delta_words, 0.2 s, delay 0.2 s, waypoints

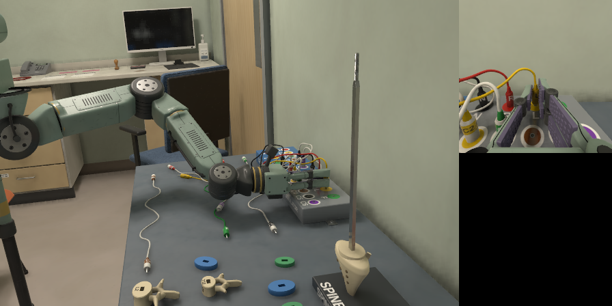R 203 386 992, 99 5 12, 12 -2 -99, 11. Base. Camera 1221, -2 30 95, 100 6 0

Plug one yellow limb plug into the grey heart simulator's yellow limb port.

R down 14 tipaway 1 tipleft 1 close 11 B500500500
